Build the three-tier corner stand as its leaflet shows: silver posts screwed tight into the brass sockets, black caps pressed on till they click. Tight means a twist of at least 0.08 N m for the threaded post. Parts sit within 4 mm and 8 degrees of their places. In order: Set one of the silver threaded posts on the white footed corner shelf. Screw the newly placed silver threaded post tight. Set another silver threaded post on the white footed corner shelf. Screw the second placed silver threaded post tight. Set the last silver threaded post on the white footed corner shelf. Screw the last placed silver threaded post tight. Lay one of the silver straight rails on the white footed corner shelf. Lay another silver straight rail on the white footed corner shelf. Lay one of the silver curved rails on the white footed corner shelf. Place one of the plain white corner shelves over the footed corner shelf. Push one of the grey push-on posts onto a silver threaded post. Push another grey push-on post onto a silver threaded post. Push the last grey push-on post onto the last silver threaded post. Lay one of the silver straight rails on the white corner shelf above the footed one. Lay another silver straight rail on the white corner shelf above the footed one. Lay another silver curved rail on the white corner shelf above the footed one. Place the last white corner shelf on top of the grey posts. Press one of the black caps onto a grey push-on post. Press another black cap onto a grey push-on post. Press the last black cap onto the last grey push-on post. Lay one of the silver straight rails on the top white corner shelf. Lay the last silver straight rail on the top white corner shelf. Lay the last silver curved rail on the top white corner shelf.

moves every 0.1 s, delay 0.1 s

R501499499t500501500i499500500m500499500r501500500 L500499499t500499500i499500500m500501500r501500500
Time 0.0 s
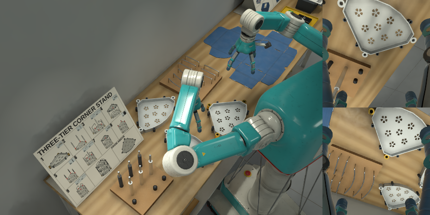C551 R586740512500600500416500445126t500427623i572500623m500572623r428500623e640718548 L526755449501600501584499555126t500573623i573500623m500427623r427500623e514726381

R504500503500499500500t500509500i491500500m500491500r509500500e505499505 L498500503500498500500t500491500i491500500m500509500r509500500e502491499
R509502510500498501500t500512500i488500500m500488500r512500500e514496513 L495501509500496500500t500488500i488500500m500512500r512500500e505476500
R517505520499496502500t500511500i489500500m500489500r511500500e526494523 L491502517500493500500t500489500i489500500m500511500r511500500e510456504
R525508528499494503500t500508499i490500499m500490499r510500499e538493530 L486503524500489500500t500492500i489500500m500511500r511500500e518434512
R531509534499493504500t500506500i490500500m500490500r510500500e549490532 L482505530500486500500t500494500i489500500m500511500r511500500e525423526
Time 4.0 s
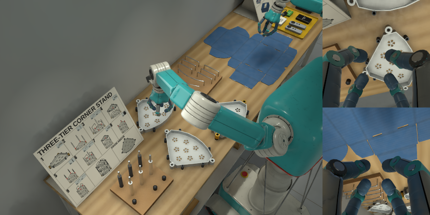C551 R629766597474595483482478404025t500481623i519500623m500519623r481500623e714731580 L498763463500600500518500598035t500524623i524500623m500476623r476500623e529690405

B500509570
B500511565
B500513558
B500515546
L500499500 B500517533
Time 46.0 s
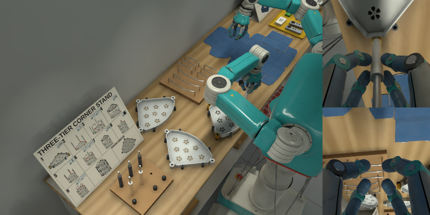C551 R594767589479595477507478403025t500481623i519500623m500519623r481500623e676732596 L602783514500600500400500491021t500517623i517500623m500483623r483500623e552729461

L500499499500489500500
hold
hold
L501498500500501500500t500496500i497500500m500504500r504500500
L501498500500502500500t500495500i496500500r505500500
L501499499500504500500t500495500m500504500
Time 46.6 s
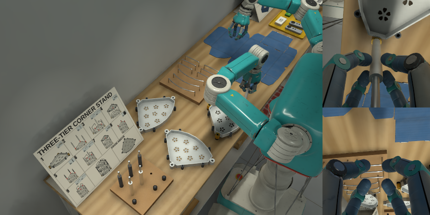C551 R594767589479595477507478403025t500481623i519500623m500519623r481500623e676732596 L602783514500600500406500465020t500517623i516500623m500483623r483500623e552729460

L501499499500505500500t500495500i496500500m500505500r505500500
L501499499500506500500t500500499i496500500m500503500r501500500
L501499499500510500500t500497498i496500498m500504498r505500498
L501499499501526500500t500492495i489500494m500512493r512500493e499505499
L501499500501543501500t500486493i483500490m500518489r519500489
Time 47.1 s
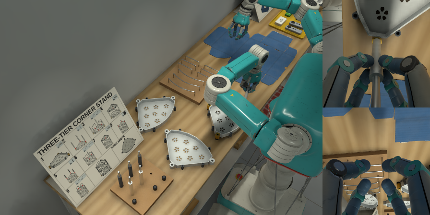C551 R594767589479595477507478403025t500481623i519500623m500519623r481500623e676732596 L602783514500600500403500476014t500513623i513500623m500486624r486500624e552729460

L501499500501551501500t500486492i482500489m500519488r520500487
L501499500500552501500t500487493m500518489r519500488
L501498499500552500500
L501498499501552500500
L501498500501552500500
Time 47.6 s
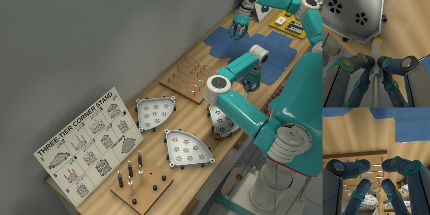C551 R594767589479595477507478403025t500481623i519500623m500519623r481500623e676731596 L602783514500600499421500562011t500512623i512500622m500488622r488500623e553730461

L500498500501553501500e500504500
L500498499501553501500
L501499499500552500500
L501499499500553500500
L501498499501553500500
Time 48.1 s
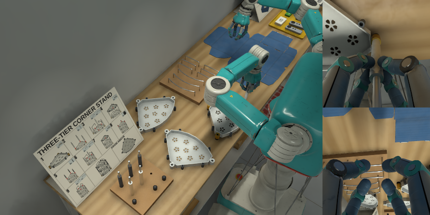C551 R594767589479595477507478403025t500481623i519500623m500519623r481500623e676731596 L602783514500600500508500600011t500512623i512500622m500488622r488500623e552731460

L500498499501552500500
L500499499501552501500
L500499499501552501500e500503500
L500498499500552501500
L500498500500553500500
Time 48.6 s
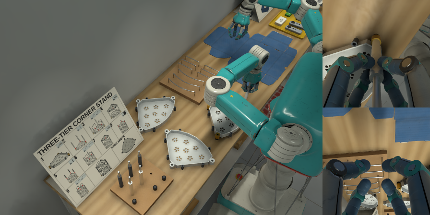C551 R594766589479595477507478403025t500481623i519500623m500519623r481500623e676731596 L602784514500600500588500548011t500512623i512500622m500488622r488500623e552731460

L500499500500553500500
L500499499501552500500
L500498499501552501500
L500499499501553501500e500503500
L500499499500553501500
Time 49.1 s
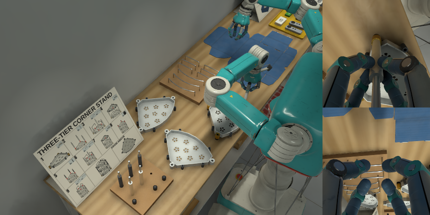C551 R594767589479595477507478403025t500481623i519500623m500519623r481500623e676731596 L602783514500600500588500453011t500512623i512500622m500488622r488500623e552731460

L500498499500553500500
L500499500500553500500i482501489r518501490
L501499500501553500500
L501499499501553501500e500503500
L501499500501553501500
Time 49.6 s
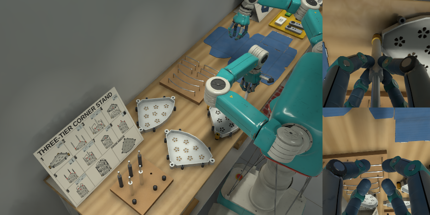C551 R594767589479595477507478403025t500481623i519500623m500519623r481500623e676731596 L602784514501600500509500400010t500512623i512500622m500488622r488500622e552731460

L501499500500550501500
L501499499500532500500
hold
hold
Li482501488m500517490r517501490
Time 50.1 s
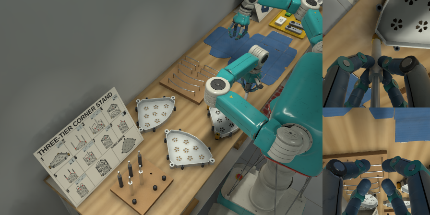C551 R594767589479595477507478403025t500481623i519500623m500519623r481500623e676731596 L602784514500600500445500416010t500512623i512500622m500488622r488500622e552732460

Li482501488r517501490
Li482501489r517501490
Li482501489r517501490
Li482501489r517501490
Li482501489r517501490
Li482501489r517501490
Li482501489r517502490
Li482502489r517502490
Lt500493497i490501495m500509496r509501496
L501498499t500499500i499500500m500501500r501500500
Lt500502500i501500500m500499500r499500500
Lt500503500i503500500m500498500r498500500
L501495499t500504499i504500499m500497499r497500499
L501489500t500508500i509500500m500492500r492500500
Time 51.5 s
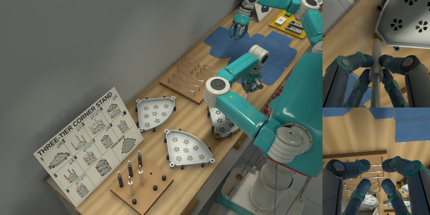C551 R594767589479595477507478403025t500481623i519500623m500519623r481500623e676731596 L602783514500600500445500416015t500514623i514500623m500486623r486500623e552732460

L500483500t500508500m500490500r490500500
L500479500i507500501m500493501r492500500
L500476500t500503500
L500474499
L495468496500495501500t500501500m500499500
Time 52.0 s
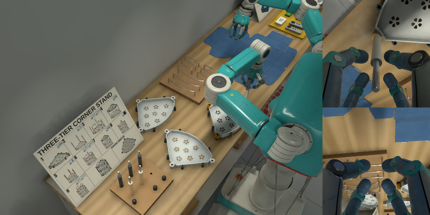C551 R594767589479595477507478403025t500481623i519500623m500519623r481500623e676731596 L602776513500600500445500416032t500523623i522500623m500477623r477500623e553727460

L488460490500487500500
L478462482500477500500
L466474472500465500500
L459487465499458500500
L457497463499455499500
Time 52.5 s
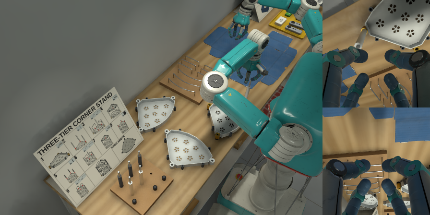C551 R594767589479595477507478403025t500481623i519500623m500519623r481500623e676731596 L593757506500600500477500403034t500524623i523500623m500476623r476500623e545717452

L456503462499453500500
L456504462499453500500
L457504463499453500500
L456504463499453500500
L456503463499453500500
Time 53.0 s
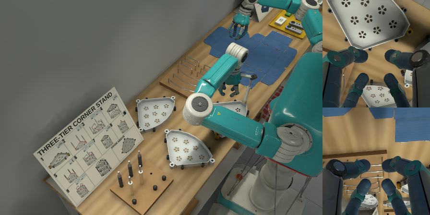C551 R594767589479595477507478403025t500481623i519500623m500519623r481500623e676731596 L569758485500600500560500420034t500524623i523500623m500476623r476500623e529717425

L456503463500454500500
L456503462500454500500
L457503462499453500500e501495448
L457503463499453501500
L456503463499454501500
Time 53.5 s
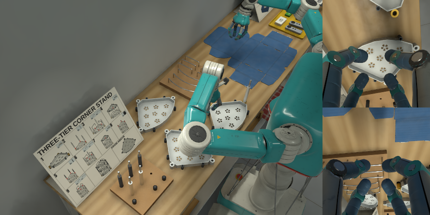C551 R594767589479595477507478403025t500481623i519500623m500519623r481500623e676731596 L547761466501600501599499487034t500524623i523500623m500476623r476500623e526717394

L456504463499454500500
L456504462500453500500
L456503463500454501500
L456503463499454501500
L458503464499456501500
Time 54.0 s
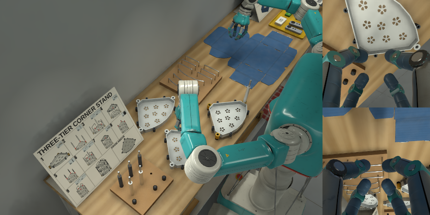C551 R594766589479595477507478403025t500481623i519500623m500519623r481500623e676732596 L520763444500600501566499575034t500524623i523500623m500476623r476500623e531717372

L462503468500461501500
L470502474500468501500e507497487
L479501481499477500500
L488499489499486500500
L495499495500494501500
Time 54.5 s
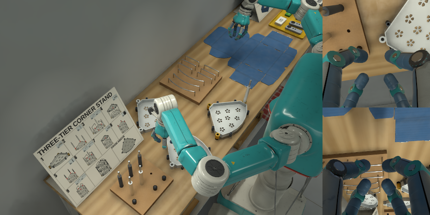C551 R594766589479595477507478403025t500481623i519500623m500519623r481500623e676731596 L502765428500600500505500600034t500524623i523500623m500476623r476500623e535716363

hold
hold
hold
hold
hold
L501499501
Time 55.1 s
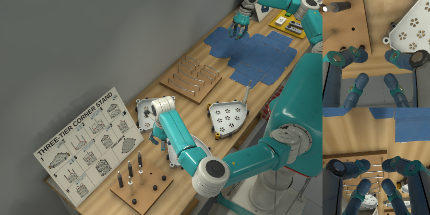C551 R594767589479595477507478403025t500481623i519500623m500519623r481500623e676731596 L501765427500600500500500600034t500524623i523500623m500476623r476500623e536716363

hold
hold
hold
B500500501
B500500511
B500500527
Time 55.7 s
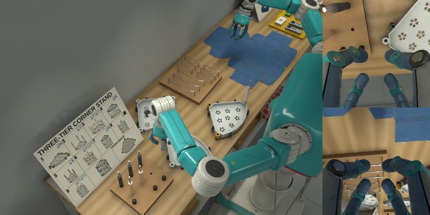C551 R594767589479595477507478403025t500481623i519500623m500519623r481500623e676731596 L501765427500600500500500600034t500524623i523500623m500476623r476500623e535716363

R500498499 L501498498 B500501541
B500502542
B500503530
R500500500
R502499500 L501498501
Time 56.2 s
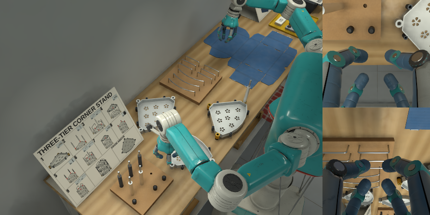C551 R579766583482595475518478404025t500481623i519500623m500519623r481500623e660732599 L505765411500600500488500599034t500524623i523500623m500476623r476500623e547716351

hold
hold
hold
L497492499 B500500500
L491487497
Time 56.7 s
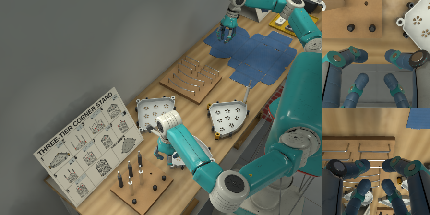C551 R579767583482595475519478404025t500481623i519500623m500519623r481500623e659732599 L505765411500600500488500599034t500524623i523500623m500476623r476500623e548716351

L475492494
L460500491
L454505490
L456505490499500500500
L466503491
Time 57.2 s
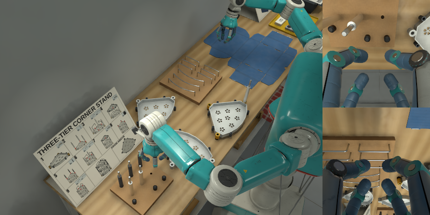C551 R579767583482595475519478404025t500481623i519500623m500519623r481500623e659732599 L490763407500600501488499599034t500524623i523500623m500476623r476500623e543718358

L478501494
L489500497
hold
hold
hold
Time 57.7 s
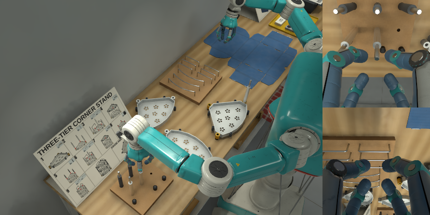C551 R579767583482595475519478404025t500481623i519500623m500519623r481500623e659732599 L479765405500600500488500599034t500524623i523500623m500476623r476500623e539720365

L501506500
L501514500
L501522500
L502527500
L502529500
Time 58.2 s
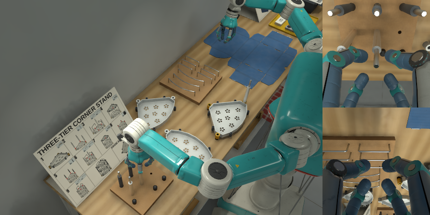C551 R579767583482595475519478404025t500481623i519500623m500519623r481500623e659732600 L479771405500600500488500599034t500524623i523500623m500476623r476500623e539723364

L501528500
L501523500
L501518499
L501509499
hold
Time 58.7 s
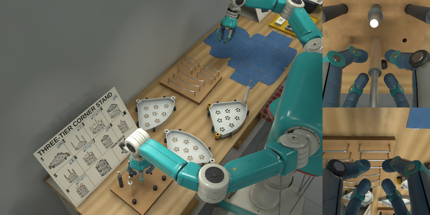C551 R579767583482595475519478404025t500481623i519500623m500519623r481500623e659732600 L479785405500600500488500599034t500524623i523500623m500476623r476500623e539729363

hold
hold
L501498500
Lt500495500i495500500m500505500r504500500
hold
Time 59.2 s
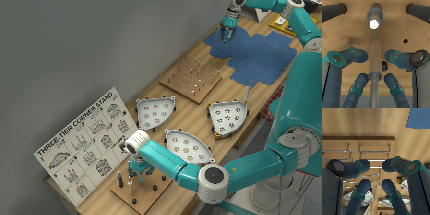C551 R579767583482595475519478404025t500481623i519500623m500519623r481500623e659732599 L479786405500600500488500599034t500524623i523500623m500476623r476500623e539729363

Lt500495500m500505500
Lt500495500i495500500m500505500r504500500
Lt500495500i495500500m500505500r504500500
Lt500495500i495500500m500505500r504500500
Lt500495500i495500500m500505500r504500500
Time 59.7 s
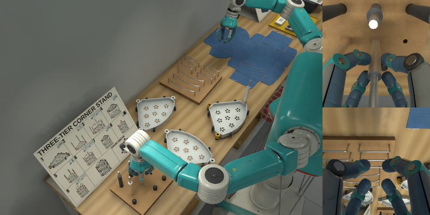C551 R579767583482595475519478404025t500481623i519500623m500519623r481500623e659732599 L479786405500600500488500599020t500516623i517500623m500483623r481500623e539729363

Lt500495500i495500500m500506500r504500500
Lt500495500i495500500m500506500r504500500
Lt500500499i500500499m500501499r505500500
Li500500499r505500500
Lt500496498i496500498m500505497r501500499
Lt500490496i488500495m500513495r507500496
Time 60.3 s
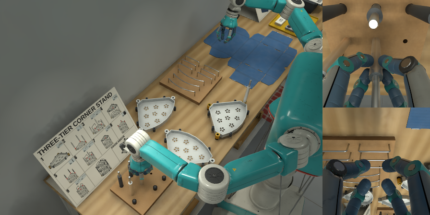C551 R579767583482595475519478404025t500481623i519500623m500519623r481500623e659732599 L479786405500600500488500599014t500513624i514500624m500486624r487500624e539729363

Lt500487494i482500491m500518491r513500492
hold
Lt500488494i484500492m500518491
Lr513500493
Li484500491m500518490r514500492
hold
L501495500t500487493i483500490m500519489
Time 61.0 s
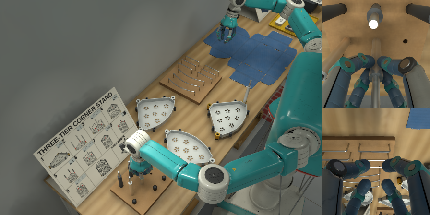C551 R579767583482595475519478404025t500481623i519500623m500519623r481500623e659732599 L479786405500600500488500599011t500511624i512500623m500487624r487500623e539729363

L501488500r515500491
L504483505500498500500i482500490m500520489
L512481514500494500500t500486493r516500491
L521484525500489500500i481500489m500520488
L528489535501484500500t500486492m500521488
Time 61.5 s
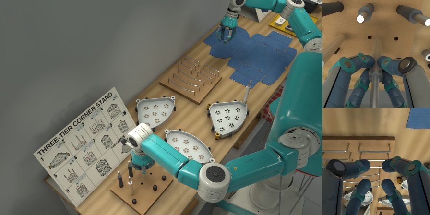C551 R579767583482595475519478404025t500481623i519500623m500519623r481500623e659732600 L482779409500600500481500598010t500511624i512500623m500487624r488500622e539726363

L533493541501481500500t500485491i479500487m500523486r518500489e498493507
L536494544500480500500
L537493545500480500500
L537494545501479500500
L536494545501479500500
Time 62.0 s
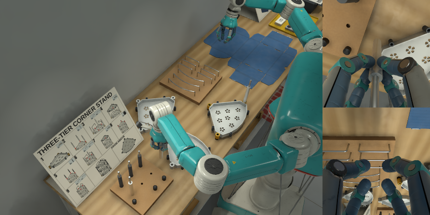C551 R579767583482595475519478404025t500481623i519500623m500519623r481500623e659731599 L500776433500600500448500586010t500511624i512500623m500488624r488500622e537723368

L536493545500479500500
L536493545500479500500
L537493545501479500500e495493533
L537494544501480500500
L536494544501480499500
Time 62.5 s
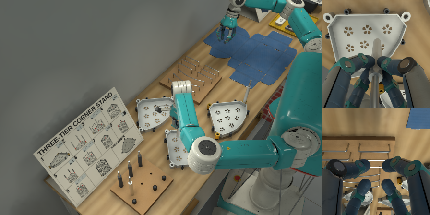C551 R579767583482595475519478404025t500481623i519500623m500519623r481500623e659731599 L519773458500600500420500559010t500511624i512500623m500488624r488500622e533722384

L536493545500479499500
L536493545500479500500
L537493545501479500500
L537493545501479500500
L536494544500480500500
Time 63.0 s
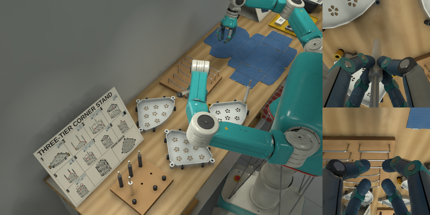C551 R579767583482595475519478404025t500481623i519500623m500519623r481500623e659731599 L539771483500600500403500524010t500511624i512500623m500488624r488500622e533719407

L536494544500480500500
L534495541501481500500
L530498536501483500500
L522504526500487500500
L511511512
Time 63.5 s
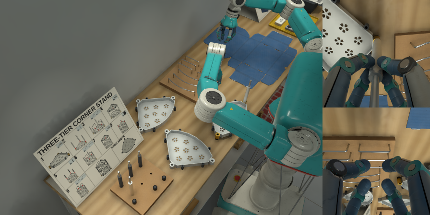C551 R579767583482595475519478404025t500481623i519500623m500519623r481500623e659731599 L556770505500600500400500490010t500511624i512500623m500488624r488500622e541717432

L504511503501498500500
Lm501522487
hold
hold
hold
